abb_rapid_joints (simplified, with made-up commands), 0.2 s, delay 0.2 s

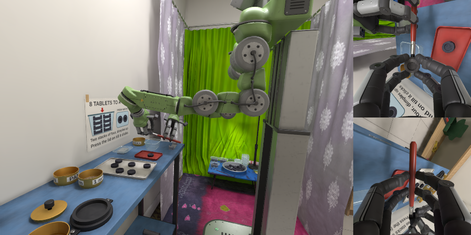R joints -10 -31 74 61 81 -112 -65, 435 59 95, 0 71 -71, -47 63 62, 6, tips 19 -10 146, 18 12 146, -18 10 146, -18 -12 147. L joints 9 -9 85 22 90 -128 -45, 531 105 137, 0 -70 -71, 0 71 -70, 9, tips 19 13 146, 18 -13 146, -18 -12 146, -18 11 146. Torso joints 694. Base. Camera 155 894 338, 27 -95 -15, -96 -27 3
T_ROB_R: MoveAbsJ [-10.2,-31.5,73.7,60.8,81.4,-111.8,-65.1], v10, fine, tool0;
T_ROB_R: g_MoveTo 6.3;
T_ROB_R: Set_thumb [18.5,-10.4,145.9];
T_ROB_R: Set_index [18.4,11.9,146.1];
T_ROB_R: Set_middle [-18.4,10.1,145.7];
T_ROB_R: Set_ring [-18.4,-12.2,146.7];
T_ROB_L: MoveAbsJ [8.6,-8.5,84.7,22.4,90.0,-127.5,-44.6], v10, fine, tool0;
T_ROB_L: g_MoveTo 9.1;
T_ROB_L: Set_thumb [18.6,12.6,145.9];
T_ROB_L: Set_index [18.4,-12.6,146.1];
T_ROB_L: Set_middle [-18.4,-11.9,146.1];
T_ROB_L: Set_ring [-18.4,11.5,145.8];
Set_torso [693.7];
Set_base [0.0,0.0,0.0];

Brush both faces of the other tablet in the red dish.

T_ROB_R: MoveAbsJ [-9.2,-28.2,73.3,58.1,82.3,-112.9,-65.3], v80, fine, tool0;
T_ROB_R: g_MoveTo 0.0;
T_ROB_R: Set_thumb [18.4,5.2,138.2];
T_ROB_R: Set_index [18.4,-11.6,134.3];
T_ROB_R: Set_middle [-18.4,-10.8,134.7];
T_ROB_R: Set_ring [-18.4,11.6,135.3];
T_ROB_L: MoveAbsJ [8.6,-8.5,84.6,22.4,89.9,-127.4,-44.6], v10, fine, tool0;
T_ROB_L: g_MoveTo 0.0;
T_ROB_L: Set_thumb [18.3,5.4,143.1];
T_ROB_L: Set_index [19.4,-1.6,141.1];
T_ROB_L: Set_middle [-17.4,-0.9,141.1];
T_ROB_L: Set_ring [-17.4,0.5,141.8];
Set_base [0.0,-0.1,0.0];
